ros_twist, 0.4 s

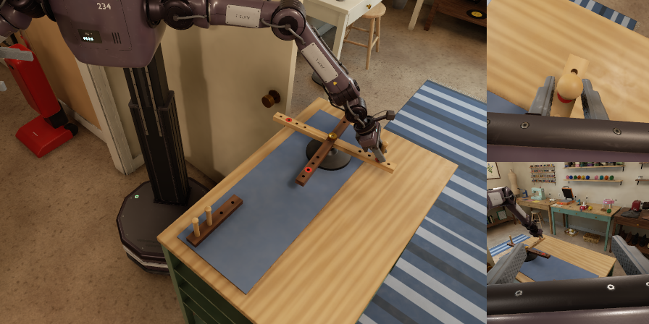R 444 -54 591, -3 100 -7, 100 3 5, 110. L 133 887 117, 12 59 -80, 98 -19 0, 33. Base. Camera 1090 529 1087, -66 -8 -74, -12 99 0

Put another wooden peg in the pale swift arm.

right_twist: {linear: {x: 0.000, y: 0.000, z: 0.000}, angular: {x: 0.00, y: 0.00, z: 0.00}}
right_gripper: {position: 0.110}
left_twist: {linear: {x: 0.010, y: -0.170, z: 0.055}, angular: {x: 0.00, y: 0.00, z: -0.16}}
left_gripper: {position: 0.033}
cmd_vel: {linear: {x: 0.000, y: 0.000}, angular: {z: 0.000}}
